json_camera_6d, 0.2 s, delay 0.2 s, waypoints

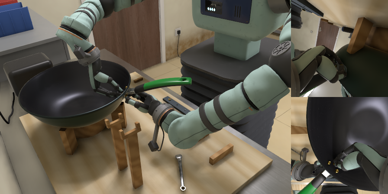R -73 -14 737, 89 45 6, -40 72 57, 0, tips 11 38 103, 18 43 105, 4 44 105. L -58 -8 740, -93 -38 -3, -14 40 -91, 0, tips 15 -28 90, 16 -45 92, 6 -37 61. Base. Camera 1397, -7 -83 -56
{"right": {"position": [-0.073, -0.014, 0.737], "rotation": [-0.214, 0.530, -0.820, -0.397, 0.720, 0.569], "gripper": 0.000, "thumb": [0.011, 0.038, 0.103], "index": [0.018, 0.043, 0.105], "middle": [0.004, 0.044, 0.105]}, "left": {"position": [-0.058, -0.008, 0.740], "rotation": [-0.352, 0.834, 0.424, -0.139, 0.402, -0.905], "gripper": 0.000, "thumb": [0.015, -0.028, 0.090], "index": [0.016, -0.045, 0.092], "middle": [0.006, -0.037, 0.061]}, "base": [0.000, 0.000, 0.000]}

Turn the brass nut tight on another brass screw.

{"right": {"position": [-0.071, -0.013, 0.738], "rotation": [-0.211, 0.530, -0.821, -0.401, 0.720, 0.567], "gripper": 0.000, "thumb": [0.013, 0.041, 0.102], "index": [0.017, 0.041, 0.104], "middle": [0.004, 0.043, 0.105]}, "left": {"position": [-0.058, -0.009, 0.742], "rotation": [-0.447, 0.895, 0.000, 0.053, 0.027, -0.998], "gripper": 0.000, "thumb": [0.015, -0.036, 0.087], "index": [0.017, -0.039, 0.088], "middle": [0.006, -0.037, 0.058]}, "base": [0.000, 0.000, 0.000]}
